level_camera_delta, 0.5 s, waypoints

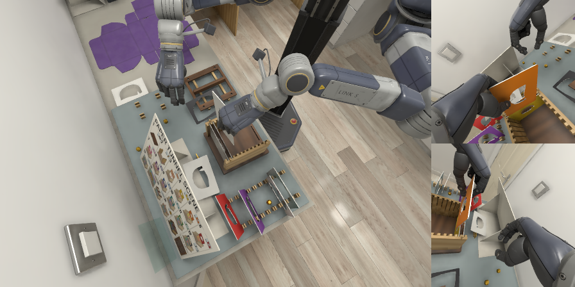R -116 542 347, -3 99 -15, -7 -15 -99, 22, tips 15 28 124, 23 65 126, 6 65 125, -10 40 66, -21 39 60. L 33 548 249, -9 100 -1, 94 9 34, 0, tips 18 -40 124, 24 -52 125, 8 -50 124, -10 -43 56, -22 -41 51. Base. Camera 813, -1 94 33, 100 1 0

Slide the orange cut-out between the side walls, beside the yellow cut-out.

R500500500500500500499t500500500i500500500m500500500r500500500l501500500 L501481500500500500500t501476489i497512495m497509495r500500500l501500500 B500500500
